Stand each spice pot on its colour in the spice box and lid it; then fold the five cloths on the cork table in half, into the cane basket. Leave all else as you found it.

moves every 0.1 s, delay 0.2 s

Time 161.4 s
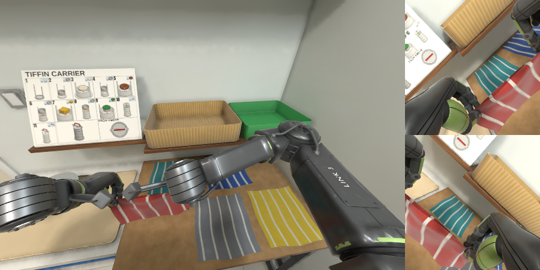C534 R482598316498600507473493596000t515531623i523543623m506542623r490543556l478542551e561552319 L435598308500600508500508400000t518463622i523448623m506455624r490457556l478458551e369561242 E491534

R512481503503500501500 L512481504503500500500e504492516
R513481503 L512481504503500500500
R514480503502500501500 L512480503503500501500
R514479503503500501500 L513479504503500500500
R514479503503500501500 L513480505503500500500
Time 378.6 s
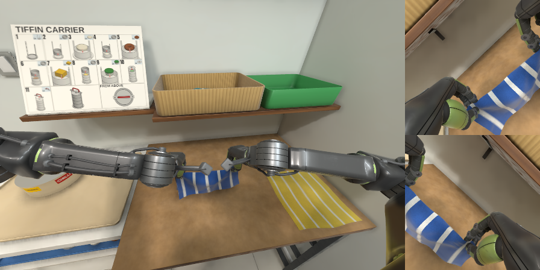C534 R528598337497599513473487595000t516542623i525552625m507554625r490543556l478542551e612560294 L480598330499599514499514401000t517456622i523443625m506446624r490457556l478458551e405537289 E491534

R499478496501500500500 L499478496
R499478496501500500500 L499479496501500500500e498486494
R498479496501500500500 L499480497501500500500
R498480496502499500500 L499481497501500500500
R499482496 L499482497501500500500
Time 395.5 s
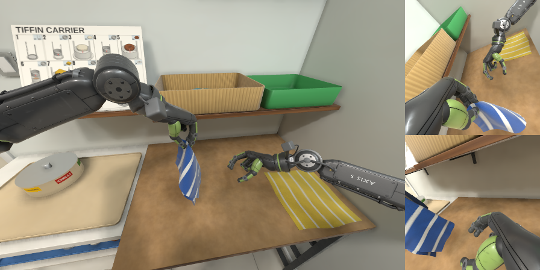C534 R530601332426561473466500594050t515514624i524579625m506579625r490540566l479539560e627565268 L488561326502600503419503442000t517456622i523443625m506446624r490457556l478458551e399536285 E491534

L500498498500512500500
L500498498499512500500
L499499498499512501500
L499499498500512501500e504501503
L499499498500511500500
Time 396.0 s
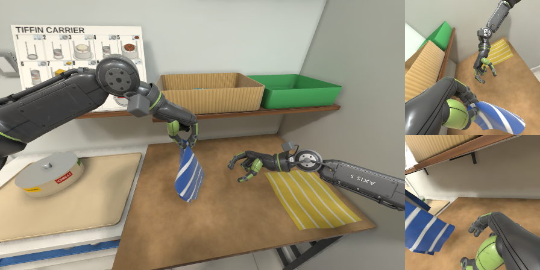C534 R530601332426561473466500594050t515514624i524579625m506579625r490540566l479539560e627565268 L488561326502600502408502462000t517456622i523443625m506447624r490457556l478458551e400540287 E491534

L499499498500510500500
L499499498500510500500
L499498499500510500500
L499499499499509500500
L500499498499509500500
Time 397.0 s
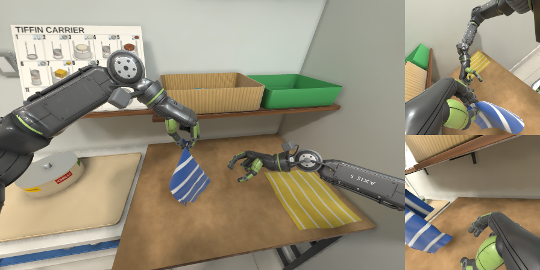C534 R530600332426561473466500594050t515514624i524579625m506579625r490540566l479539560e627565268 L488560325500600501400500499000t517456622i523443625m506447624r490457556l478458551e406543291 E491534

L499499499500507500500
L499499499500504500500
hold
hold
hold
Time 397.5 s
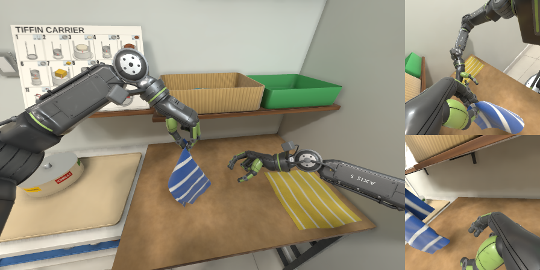C535 R530600332426561473466500594050t515514624i524579625m506579625r490540566l479539560e627565268 L488560325500600500401500510000t517456622i523443625m506447624r490457556l478458551e408544292 E491534

hold
hold
hold
hold
hold
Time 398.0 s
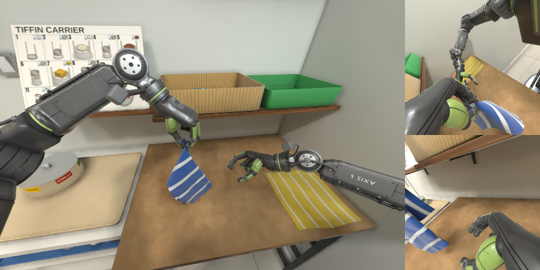C534 R530600332426561473466500594050t515514624i524579625m506579625r490540566l479539560e627565268 L488560325500600500401500510000t517456622i523443625m506447624r490457556l478458551e408544292 E491534

hold
hold
hold
hold
hold
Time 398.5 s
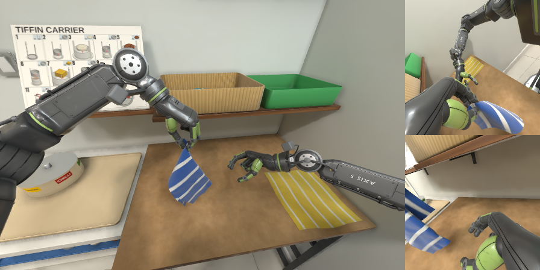C534 R530600332426561473466500594050t515514624i524579625m506579625r490540566l479539560e627565268 L488560325500600500401500510000t517456622i523443625m506447624r490457556l478458551e408544292 E491534

hold
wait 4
R498499498m500501500 L499499498500503500500
R497499496500499500500t500499500i500501500 L499498498500506500500
R497499496500498500500 L498498498500507500500
R497499496500498501500m500501500 L498499498500507500500
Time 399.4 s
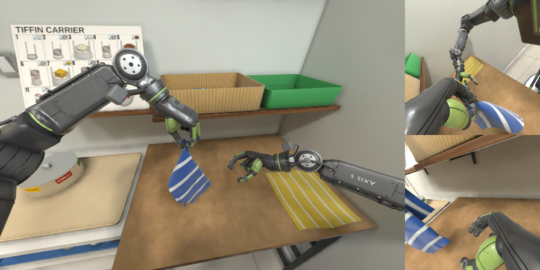C534 R530601332426561473466500594050t515514624i524579625m506579625r490540566l479539560e627565268 L488560325500600500401500513000t517456622i523443625m506447624r490457556l478458551e408544293 E491534

R496500496500498501500i500501500 L499499498500508500500
R496500495t500499500i500501500m500501500 L498498498500508500500
R496499495500498500500 L498498498500509500500
R496499495500498501500t500498500i500501500m500501500 L498498497500509500500e507498503
R496499495500498501500 L498498497500509500500
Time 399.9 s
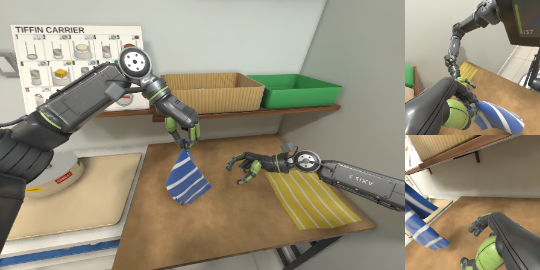C535 R528601330426560470463500593052t515513624i524581625m506581625r490540566l479539560e627565268 L487560324500600500404500527000t517456622i523443625m506447624r490457556l478458551e411545294 E491534

R496499494500498501500i500502500m500501500 L498498498500510500500
R495499495500498500500i500501500m500501500 L498498498500510500500
R495500495499498500500t500499500i500501500m500502500 L498499498500510500500
R495500495499497501500i500501500m500501500 L497499497500510500500
R496499495t500498500m500501500e499499502 L498498497500509500500
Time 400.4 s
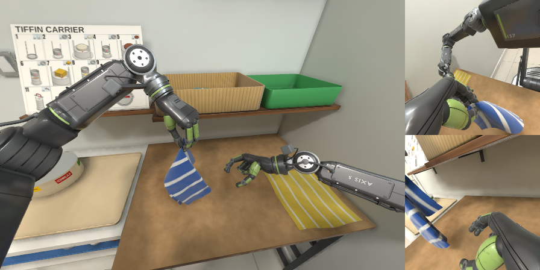C534 R526601327426559467459500591055t515512624i524582625m506582625r490540566l479539560e627566269 L486559324500600500411500545000t517456622i523443625m506447624r490457556l478458551e415545296 E491534

R496499495500498500500i500501500e500496502 L498498498500509500500
R496499495500498500500i500501500m500501500e500500501 L498498498500509500500
R496499495500498501500e499501502 L498498498500508500500
R497500495i500501500m500501500e500500500 L499498498500507500500
R497499496500499500500 L498499498500506500500
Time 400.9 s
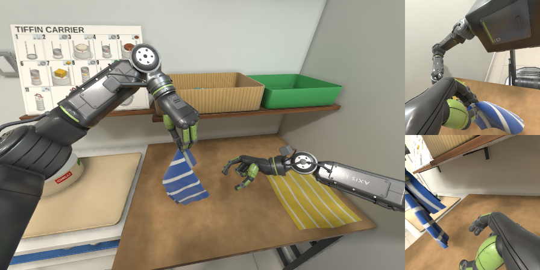C535 R524601325427558463455500589058t514510624i524583625m506583625r490540566l479539560e626566270 L486559323500600500420500560000t517456622i523443625m506447624r490457556l478458551e419544297 E491534

R497499497500498500500 L498499498500506500500
R497499498
hold
hold
hold
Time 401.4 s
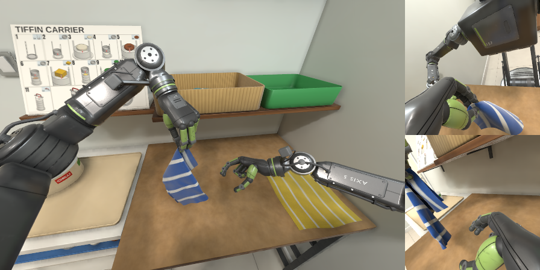C535 R523601324428558462453500588059t514510624i524584625m506584625r490540566l479539560e626566270 L485559323500600500426500567000t517456622i523443625m506447624r490457556l478458551e421544298 E491534

hold
hold
hold
hold
hold
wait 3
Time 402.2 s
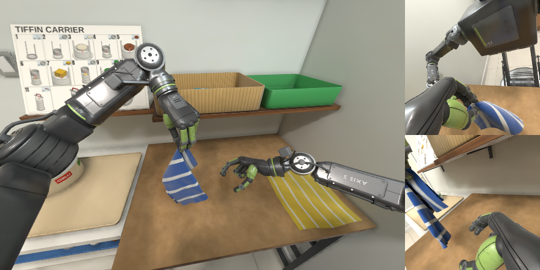C535 R523601324428558462453500588059t514510624i524584625m506584625r490540566l479539560e626566270 L485559323500600500426500567000t517456622i523443625m506447624r490457556l478458551e421544298 E491534

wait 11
R495500497500500501500t501499500i500501500m500501500
R491501496499499502500t501498500i500502500m500502500
R488501495499498502500
R487501496499498501500t500497500i500502500m500502500
R487501495499498501500t500498500
R486501495499498502500t500498500i500502500m500502500
R485502495499497502500
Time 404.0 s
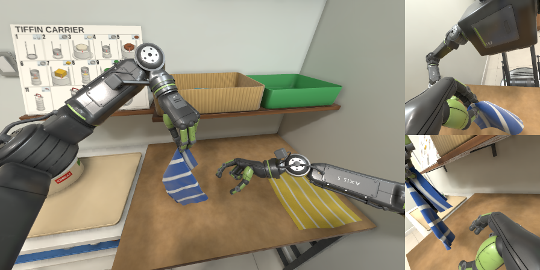C535 R518602322427555459451500587064t515507624i524586625m507586625r490540566l479539560e624568274 L485559323500600500426500567000t517456622i523443625m506447624r490457556l478458551e421544298 E491534

R485502495499497502500t500498500i500502500m500503500
R484502495499498502500i500502500m500502500
R483502495499498502500
R482502495
R482502496
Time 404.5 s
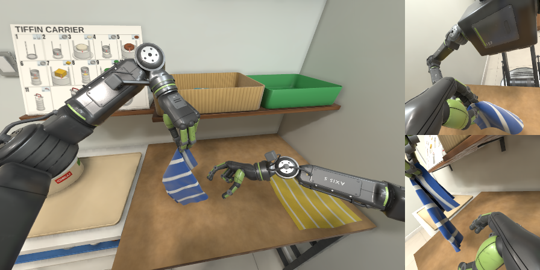C535 R511603319427551454447500585069t515505624i524589625m507589625r490540566l479539560e621572279 L485559323500600500426500567000t517456622i523443625m506447624r490457556l478458551e421544298 E491534

R483502496
R483502497
R483502497
R483501497
R484501497
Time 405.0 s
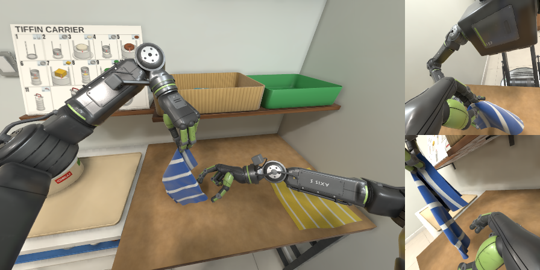C535 R501605318427550453446500584069t515505624i524589625m507589625r490540566l479539560e616574286 L485559323500600500426500567000t517456622i523443625m506447624r490457556l478458551e421544298 E491534

R486502497e492498511
R487502497500500500500e492499510
R487500498e492499510
R488501498e492500509
R489501497e493499508
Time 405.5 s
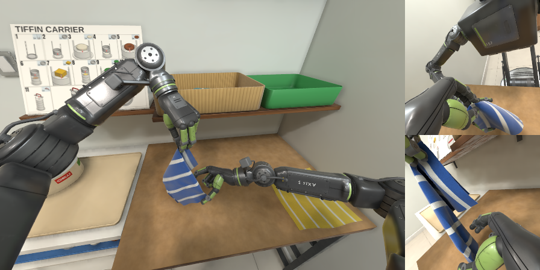C535 R494607317427550453446500584069t515505624i524589625m507589625r490540566l479539560e612574291 L486559323500600500426500567000t517456622i523443625m506447624r490457556l478458551e421544298 E491534

Re496500504
hold
R499499499
hold
hold
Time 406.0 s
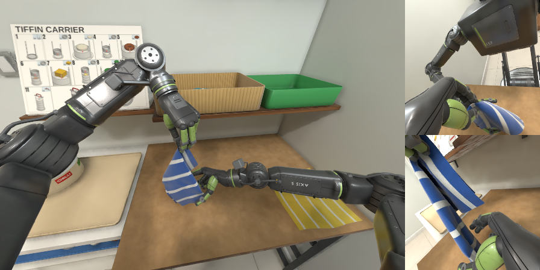C535 R490607316427550453446500584069t515505624i524589625m507589625r490540566l479539560e610574293 L486559323500600500426500567000t517456622i523443625m506447624r490457556l478458551e421544298 E491534

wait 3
Rt500505500i500496500m500496500
Rt500506500i500495500m500495500
Rt500506500i500495500m500495500
Rt500505500i500495500m500495500
Rt500504500i500495500m500495500
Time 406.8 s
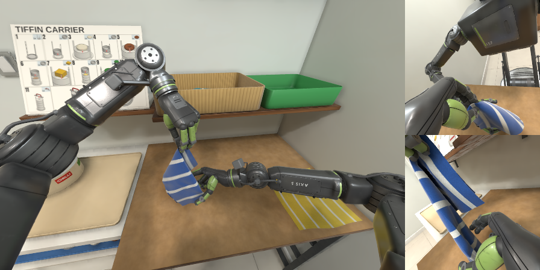C535 R490607316427550453446500584061t515509624i524585625m507585625r490540566l479539560e610574293 L486559323500600500426500567000t517456622i523443625m506447624r490457556l478458551e421544298 E491534

Rt500504500i500495500m500495500
Rt500504500i500495500m500495500
Rt500504500i500495500m500495500
Rt500504500i500495500m500495500
Rt500504500i500495500m500495500
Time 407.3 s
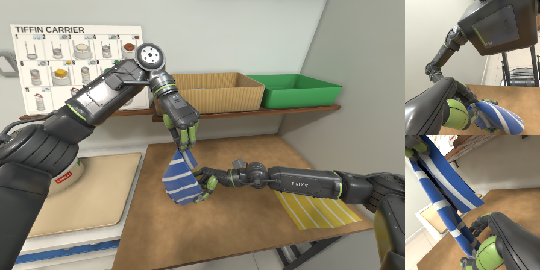C535 R490607316427550453446500584047t515516624i524578625m507578625r490540566l479539560e610574293 L486559323500600500426500567000t517456622i523443625m506447624r490457556l478458551e421544298 E491534

Ri500495500m500495500
Rt500504500i500495500m500495500
Ri500495500m500495500
Rt500504500i500495500m500495500
Rt500504500i500495500m500495500
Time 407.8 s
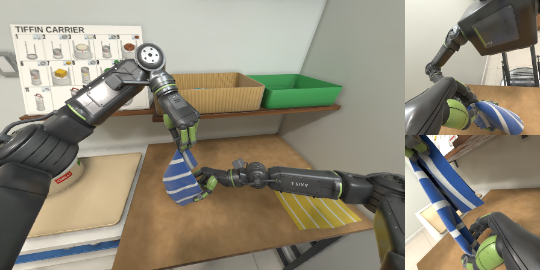C535 R490607316427550453446500584034t515521624i524570625m506570625r490540566l479539560e610574293 L486559323500600500426500567000t517456622i523443625m506447624r490457556l478458551e421544298 E491534

Rt500504500i500495500m500495500
Rt500504500i500495500m500495500
Rt500504500i500495500m500495500
Rt500504500i500494500m500495500
Rt500504500i500494500m500495500
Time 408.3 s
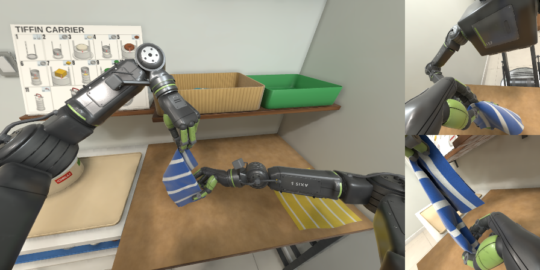C535 R490607316427550453446500584021t515526624i524562626m506562625r490540566l479539560e610574293 L486559323500600500426500567000t517456622i523443625m506447624r490457556l478458551e421544298 E491534

Rt499504500i500494500m500495500
Rt499504500i500494500m500494500
Rt500505500i500494500m500494500
Rt500505500i500494499m500494500
Rt500505500i499494498m500494499
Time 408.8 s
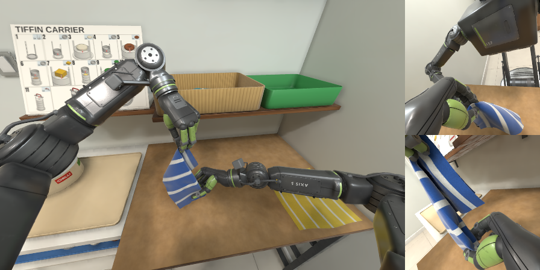C535 R490607316427550453446500584007t515532624i524554626m507554626r490540566l479539560e610574293 L486559323500600500426500567000t517456622i523443625m506447624r490457556l478458551e421544298 E491534

Rt500505500m500495500
Rt500505500
Rt500507500
Rt500508500
Rt501509497m499495497r500500499
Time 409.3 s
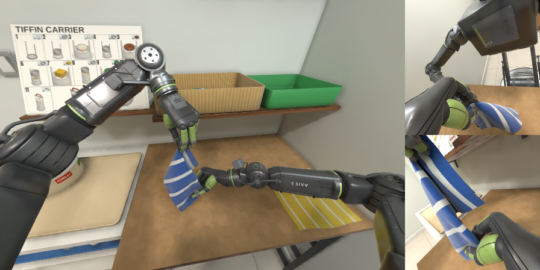C535 R490607316427550453446500584000t515536625i524549625m507549627r490540566l479539560e610574293 L486559323500600500426500567000t517456622i523443625m506447624r490457556l478458551e421544298 E491534

Rt501516494i498494498m498491495r500500497l500500498
Rt502522491i497491497m498488493
Rr500500497l500500497
Rt502521492r500500497
Rr500500497l501500498
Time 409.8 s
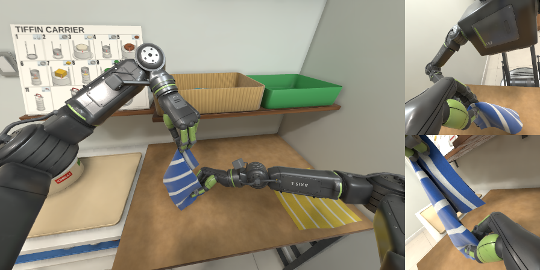C535 R490607316427550453446500584000t515538625i524548625m505548626r490540564l479540557e610574293 L486559323500600500426500567000t517456622i523443625m506447624r490457556l478458551e421544298 E491534

Rr500500497l501501498
Rr500500497l500501498
Rl500500498
Rr500501497l500500498
Rl500501498
Rl500501498
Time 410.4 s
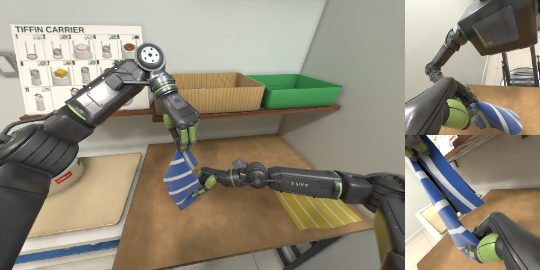C535 R490607316427550453446500584000t515538625i524548625m505548626r490541558l479540553e610574293 L486559323500600500426500567000t517456622i523443625m506447624r490457556l478458551e421544298 E491534

Rr499501499
Rl500501499
Rr500501499
Rr500501499
hold
Rr500501499
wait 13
R501499499501500499500 L499499499501498499500
R502498500501501498500 L498499499501495499500
R502498500501501498500 L498499498500494499500
R503498500502501498500 L498500499500494500500
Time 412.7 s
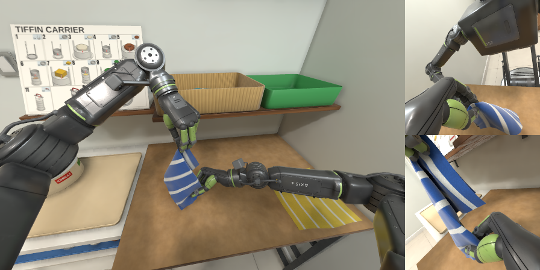C535 R491607316427551454446500584000t515538625i524548625m505548626r490543556l478542551e610573293 L486559323501600501424500565000t517456622i523443625m506447624r490457556l478458551e419545297 E491534

R503498500502501497500 L498500499500493500500
R503498500502501497500 L498500499500493499500
R504498500502501497500 L498500499501493499500e492499497
R504498500502501497500 L498500499501493499500
R504497500502501497500 L499499498500492499500
